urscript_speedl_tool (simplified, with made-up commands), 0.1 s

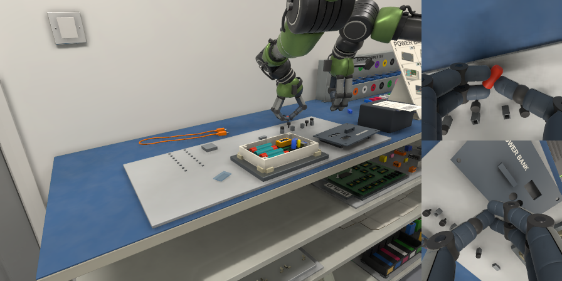R 361 203 749, 0 100 0, -3 0 -100, 0, tips 0 -6 145, 12 4 146, -12 3 146. L 261 284 893, 0 100 3, 99 0 15, 3, tips 0 11 129, 12 -10 131, -12 -9 131. Base. Camera 308, -3 36 93, 100 7 0

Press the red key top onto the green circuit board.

right: speedl(in_tool([0.000, 0.000, 0.000, 0.00, 0.00, 0.00]), a=5)
right: rq_move(255)
right: set_thumb([0.000, 0.000, 0.000])
right: set_index([0.000, 0.000, 0.000])
right: set_middle([0.000, 0.000, 0.000])
left: speedl(in_tool([-0.078, -0.126, -0.062, 0.05, 0.40, 1.36]), a=5)
left: rq_move(254)
left: set_thumb([0.000, 0.000, 0.000])
left: set_index([0.000, 0.000, 0.000])
left: set_middle([0.000, 0.000, 0.000])
set_base([0.000, 0.000, 0.00])
